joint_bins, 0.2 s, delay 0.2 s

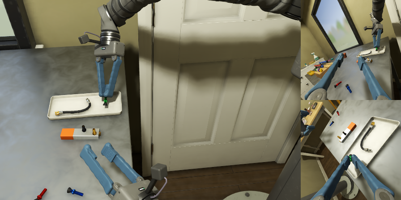R joints 108 12 129 88 61 104 -145, 541 -466 47, 43 55 -72, 38 -83 -41, 6. L joints 53 -5 -41 43 -71 61 -148, 676 -209 124, 15 -99 8, -78 -16 -60, 50. Camera 791 199 671, -39 -62 -68, -85 53 0

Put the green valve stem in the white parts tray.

128 128 128 128 128 128 128 0 128 128 128 128 128 128 128 103
